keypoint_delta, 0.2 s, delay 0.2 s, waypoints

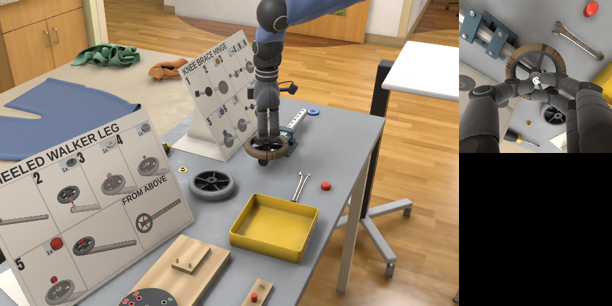R 101 665 1200, 1 100 -1, 12 -1 -99, 0, tips 0 -13 158, 15 14 161, -15 3 156. Base. Camera 1585, 0 51 86, 100 -1 0

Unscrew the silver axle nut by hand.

R503500495485501492513501507t500507496i500488495m500500500 B499500500
